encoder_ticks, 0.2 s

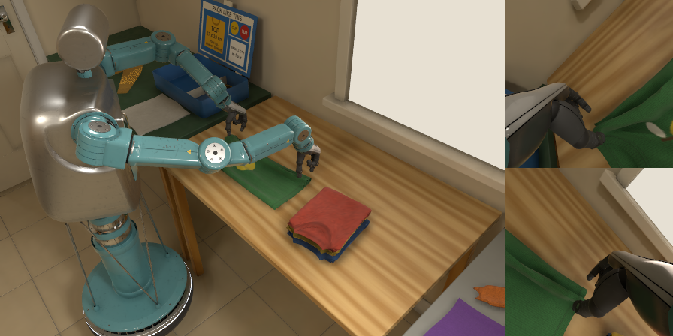R joints 77 14 -44 35 49 -66 -13, 697 -224 46, -19 -9 -98, 90 37 -21, 31, tips 15 15 124, 15 79 125, 7 43 74. L joints 98 25 -108 93 60 -73 98, 556 117 49, -19 -7 -98, -91 -35 20, 31, tips 15 -15 124, 15 -79 126, 7 -44 74. Torso joints 240. Base. Camera 196 -1210 989, 23 73 -64, 93 -35 -7
2921,2203,1552,2442,2608,1295,1902,31,15,15,124,15,79,125,7,43,74,3161,2332,817,3103,2728,1222,3168,31,15,-15,124,15,-79,126,7,-44,74,240,0,0,2048

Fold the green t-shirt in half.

2927,2212,1554,2468,2607,1270,1915,32,15,15,124,15,79,125,7,43,74,3176,2337,828,3113,2743,1206,3160,33,15,-14,124,15,-80,126,7,-44,73,240,0,0,2048
